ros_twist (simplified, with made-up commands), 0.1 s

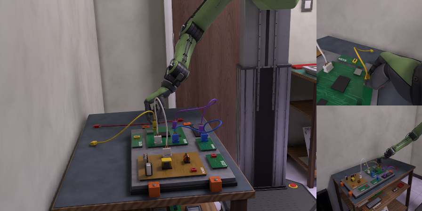R 388 -594 849, 39 -1 -92, 0 -100 2, 4, tips 14 34 124, 15 62 126, 7 45 63, -10 43 56. Base. Camera 1671 -613 1271, -96 3 -27, 4 100 -5

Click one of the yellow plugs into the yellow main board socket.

twist: {linear: {x: 0.009, y: 0.000, z: -0.001}, angular: {x: 0.01, y: 0.00, z: 0.09}}
gripper: {position: 0.000}
thumb: {thumb_x: 0.000, thumb_y: 0.000, thumb_z: 0.000}
index: {index_x: 0.000, index_y: 0.000, index_z: 0.000}
middle: {middle_x: 0.000, middle_y: 0.000, middle_z: 0.000}
ring: {ring_x: 0.000, ring_y: 0.000, ring_z: 0.000}
cmd_vel: {linear: {x: 0.000, y: 0.000}, angular: {z: 0.00}}
